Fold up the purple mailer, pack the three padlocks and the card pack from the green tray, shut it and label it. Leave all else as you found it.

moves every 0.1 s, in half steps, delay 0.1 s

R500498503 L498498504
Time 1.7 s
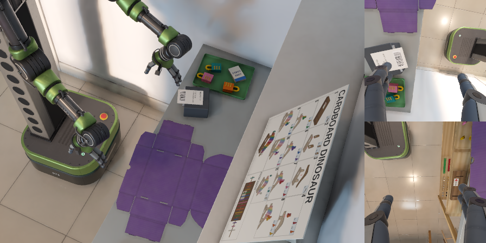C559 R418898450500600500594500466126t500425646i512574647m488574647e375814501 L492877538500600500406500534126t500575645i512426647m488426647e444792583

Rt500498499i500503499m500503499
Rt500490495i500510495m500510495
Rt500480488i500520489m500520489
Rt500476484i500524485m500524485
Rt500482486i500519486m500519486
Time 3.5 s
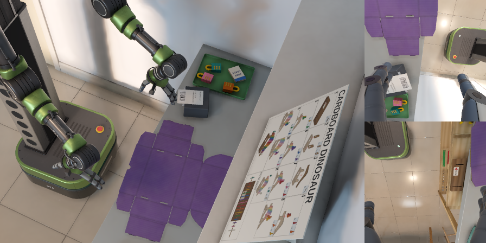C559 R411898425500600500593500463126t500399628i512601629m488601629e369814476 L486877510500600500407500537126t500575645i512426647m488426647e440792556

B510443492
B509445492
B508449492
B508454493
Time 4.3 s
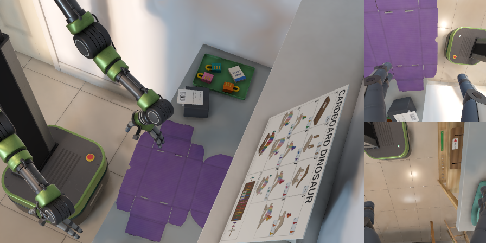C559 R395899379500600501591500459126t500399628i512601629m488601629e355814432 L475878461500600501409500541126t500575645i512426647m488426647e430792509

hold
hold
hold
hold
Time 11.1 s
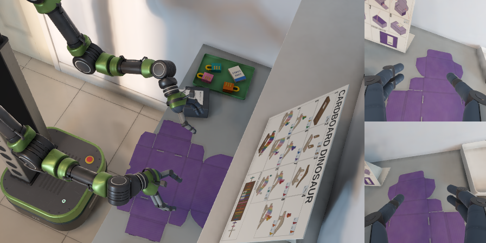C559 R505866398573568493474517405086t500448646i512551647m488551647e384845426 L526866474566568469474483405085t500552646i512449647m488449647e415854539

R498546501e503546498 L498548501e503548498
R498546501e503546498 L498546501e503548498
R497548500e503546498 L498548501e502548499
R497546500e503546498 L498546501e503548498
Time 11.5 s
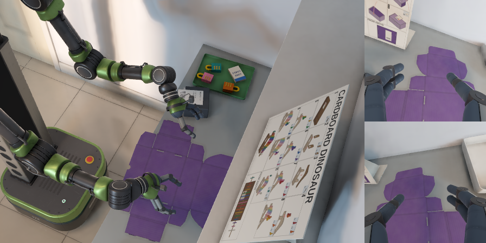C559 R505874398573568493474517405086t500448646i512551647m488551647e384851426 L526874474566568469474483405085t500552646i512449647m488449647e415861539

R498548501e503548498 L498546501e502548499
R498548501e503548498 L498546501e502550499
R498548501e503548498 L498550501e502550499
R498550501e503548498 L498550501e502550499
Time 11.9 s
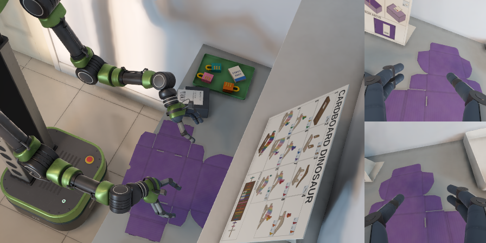C559 R505884398573568493474517405086t500448646i512551647m488551647e384863426 L526883474566568469474483405085t500552646i512449647m488449647e415872539

R498550501e502548499 L497550500e502550499
R498548501e503548498 L497548500e502548499
R498546501e503548498 L498546501e502548499
R498548501e502548499 L498548501e502548499
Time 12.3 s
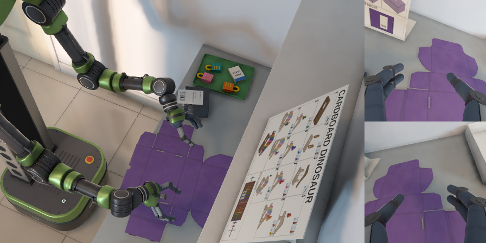C559 R505892398573568493474517405086t500448646i512551647m488551647e384870426 L526892474566568469474483405085t500552646i512449647m488449647e415879539

R498546501e502548499 L498548501e502548499
R498542501e503548498 L498544501e503548498
R498534501e503546498 L498536501e506548498
R497526500e503536498 L498524501e506536498
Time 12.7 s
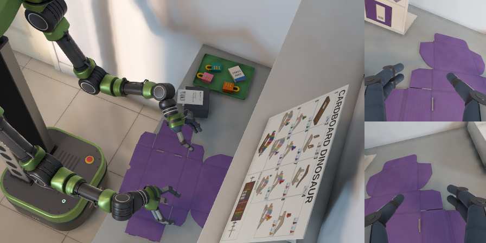C559 R505901398573568493474517405086t500448646i512551647m488551647e384879426 L526901474566568469474483405085t500552646i512449647m488449647e415888539

R497516500e503522498 L498514501e504522499
L498506501
R498502501
hold
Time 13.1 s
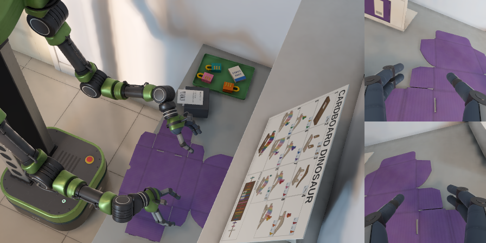C559 R505904398573568493474517405086t500448646i512551647m488551647e385884426 L526904474566568469474483405085t500552646i512449647m488449647e416893539

hold
R497522500 L496524498
R496544498 L498544497
R493558497 L497558495
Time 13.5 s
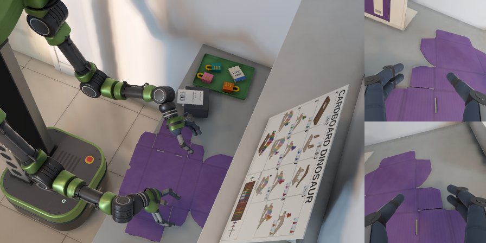C559 R505906398573568492474517405086t500448646i512551647m488551647e385884426 L526906474566568469474483405085t500552646i512449647m488449647e416893539

R496552498 L498554497
R496542498 L496542498
R497528500 L497530500
R497516500
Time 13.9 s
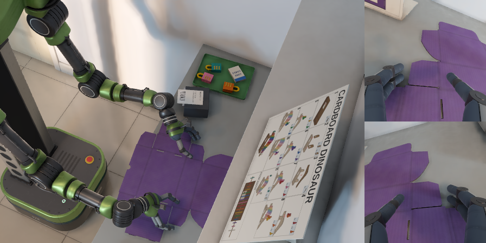C559 R505915398573568493474517405086t500448646i512551647m488551647e383885426 L526915474566568469474483405085t500552646i512449647m488449647e414894539

hold
Lm500499500
hold
Lm500498500
R496510505 L496510501
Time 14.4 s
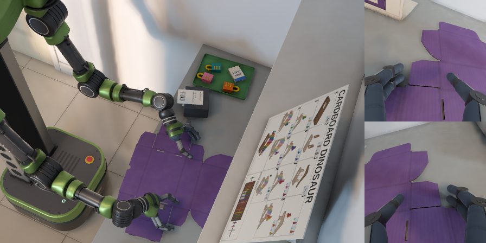C559 R505916397573568491475515405085t500448646i512551647m488550646e384884426 L526916474567568470473484405085t500552646i512449647m488450646e414894539

R489506513 L485506496
R481504521m500502501 L473504493
R470504524506502501500 L467504494
R462504522506504501500m500501500 L467504502497502502500
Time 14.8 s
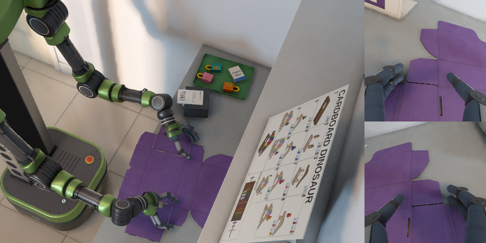C559 R503916399573568491475515404086t500448646i512551647m488552647e382886427 L523916473567568470473484405086t500552646i512449647m488448646e412895539

R454504518504506499500 L467504506497506502500
R450506519503508500500 L467504509497508502500
R444504518503508500500m500499500 L464504511498508504500
R439504521503510500500 L460504514500508503500
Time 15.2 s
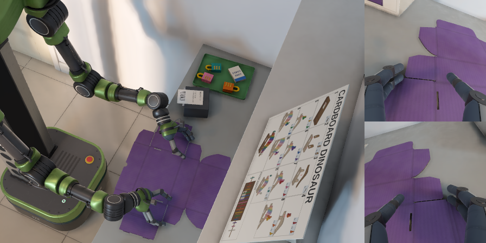C559 R495915402573568489471516406086t500448646i512551647m488552647e375890431 L518915474566568467470484406086t500552646i512449647m488448646e408896541

R436504521503510500500 L458504513498508501500
R436504521503510500500 L458504513498508501500
R440504519503508500500 L459504512498508501500m500500501
R444504518503508500500 L463504510500506503500
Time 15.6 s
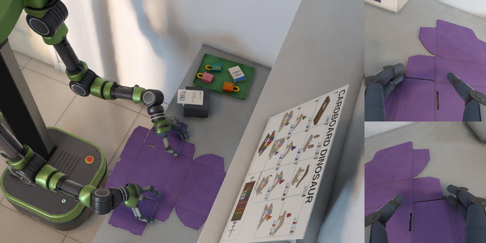C559 R483915406572567485466516408085t500448646i512551647m488551647e362896438 L510915476564567463464484408086t500552646i512449647m488448647e402898544

R450504516503508500500m500501500 L467506509500506503500
R459504515 L471506508m500501500
R473504510 L479506505
R486502505t500498500i500501500m500502500 L487502502497502502500i500499500
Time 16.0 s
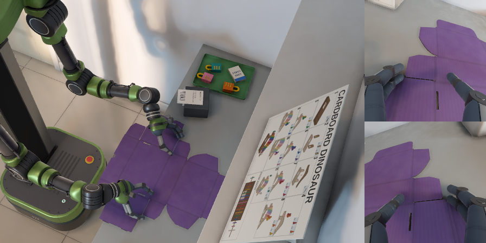C559 R476915408572567483463516409085t500448646i512551647m488551647e355898441 L505915477563568462462484409086t500552646i512449647m488449647e399899545

R499482496500498500500m500503500 L494484499498502501500m500499500
R507462490493492497500 L489466495500500500500
R511454487476476487500m500502500 L460468482503500490500
R507464490460460479500m500499500 L423484469506502484500
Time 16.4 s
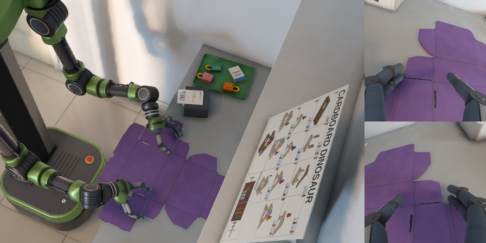C559 R477912407573566483466514407088t500447646i512552647m488553647e356898441 L504912476563568461461484409086t500552646i512449647m488448647e399899545

R506474491450448472500m500499500 L398500460506502478500
R509478491447442471500 L388504457506502478500
R510482490445442471500 L387508456506502478500
R513482491445442471500 L390510456506504478500
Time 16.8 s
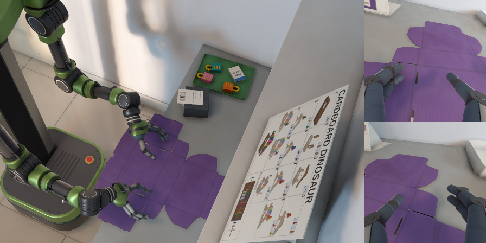C559 R479907405587549491497487401088t500447646i512552647m488552647e358897438 L486912469571561464459493409086t500552646i512449647m488448647e386900550

R513482491445442471500 L390510456508504477500
R513480491446442472500 L388508457508504477500
R513480491446442472500 L388508457506504478500
R513480491445442471500 L395506460506504481500
